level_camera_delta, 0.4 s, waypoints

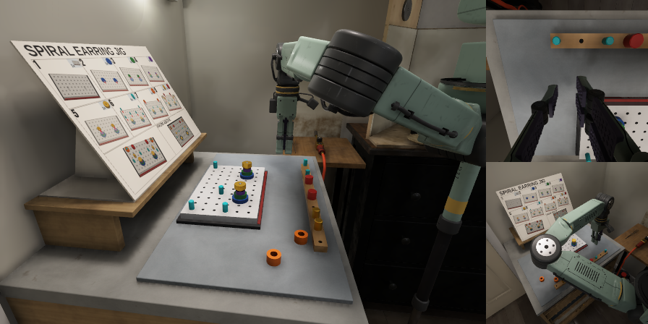R 119 256 746, -1 100 0, -14 0 -99, 26. Base. Camera 345, 0 38 92, 100 1 0

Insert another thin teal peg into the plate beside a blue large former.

R566517507500500499500 B500500500
